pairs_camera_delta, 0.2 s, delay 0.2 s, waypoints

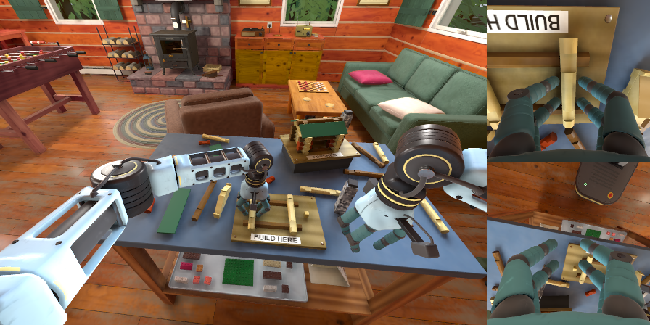R 249 157 409, 1 76 66, -99 8 -8, 32, tips 19 -24 131, 19 24 131, -19 24 131, -19 -24 131. L 30 155 656, -3 76 65, -99 -8 6, 26, tips 19 21 131, 19 -21 131, -19 -21 131, -19 21 131. Base. Head 13 40. Camera 575, 0 -76 -65

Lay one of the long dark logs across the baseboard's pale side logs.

R: position x=-1 y=+0 z=-1 rotation rx=-0.3 ry=+0.1 rz=+0.6 grip=+1 thumb thumb_x=+0 thumb_y=+1 thumb_z=+0 index index_x=+0 index_y=+0 index_z=+0 middle middle_x=+0 middle_y=+0 middle_z=+0 ring ring_x=+0 ring_y=-1 ring_z=+0 | L: position x=-12 y=-37 z=-27 grip=+6 thumb thumb_x=+0 thumb_y=+3 thumb_z=+0 index index_x=+0 index_y=-3 index_z=+0 middle middle_x=+0 middle_y=-3 middle_z=+0 ring ring_x=+0 ring_y=+3 ring_z=+0
